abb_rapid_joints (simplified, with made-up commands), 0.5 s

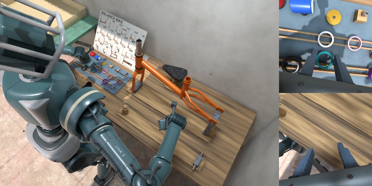R joints 88 107 -105 120 -85 57 -37, 317 -426 199, 26 26 -93, 71 -70 0, 54. L joints 41 55 -72 103 -135 61 49, 447 263 38, 30 -4 -95, -7 -100 2, 38. Torso joints 399. Base. Camera -114 -582 1106, 45 35 -82, 61 -79 0
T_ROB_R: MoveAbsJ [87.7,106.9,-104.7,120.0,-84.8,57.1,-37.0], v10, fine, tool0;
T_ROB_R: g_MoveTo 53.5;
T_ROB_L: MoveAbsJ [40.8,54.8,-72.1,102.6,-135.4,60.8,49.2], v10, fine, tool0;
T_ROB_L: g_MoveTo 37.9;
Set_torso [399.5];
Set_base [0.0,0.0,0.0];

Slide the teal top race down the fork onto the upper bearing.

T_ROB_L: MoveAbsJ [49.6,54.4,-68.7,111.0,-127.4,70.2,43.6], v300, fine, tool0;
T_ROB_L: g_MoveTo 32.0;
Set_base [-0.1,0.1,0.0];
